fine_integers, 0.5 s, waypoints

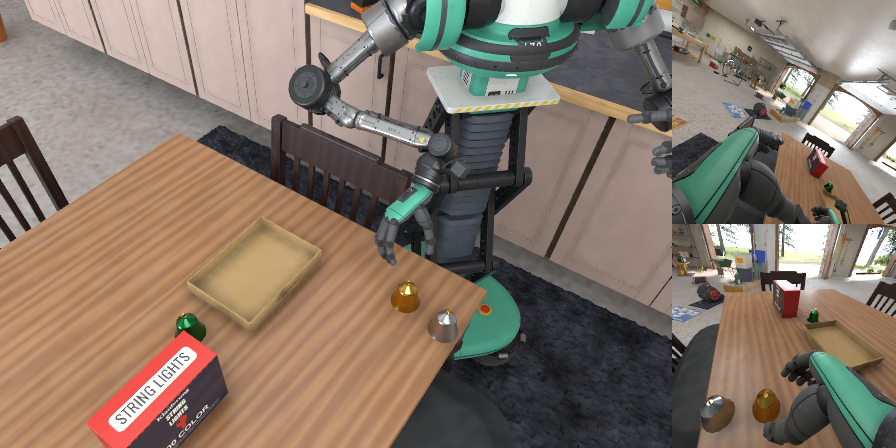R 389 -310 1021, 52 9 -85, 15 -99 -1, 68, tips 15 6 125, 21 88 125, 4 88 125, -12 89 122, -28 90 109. L 450 36 1322, -21 -92 -33, -96 26 -13, 96, tips 15 12 123, 21 -106 124, 4 -106 125, -13 -107 122, -28 -104 102. Camera 1047 -583 1836, -68 12 -72, 17 99 1
38938,-30983,102087,-29673,-2259,-8408,6768,1499,554,12468,2098,8809,12543,410,8834,12536,-1242,8879,12167,-2794,9007,10896,44990,3626,132215,11599,-16707,9790,9600,1505,1196,12310,2111,-10563,12424,398,-10617,12531,-1256,-10692,12153,-2811,-10437,10222

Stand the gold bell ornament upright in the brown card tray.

39922,-32712,102303,-29796,-1746,-8442,6782,1505,541,12467,2095,8829,12542,413,8853,12538,-1239,8898,12168,-2804,9084,10902,44991,3625,132215,11599,-16709,9789,9600,1503,1195,12310,2112,-10563,12425,398,-10616,12531,-1257,-10692,12153,-2812,-10437,10222
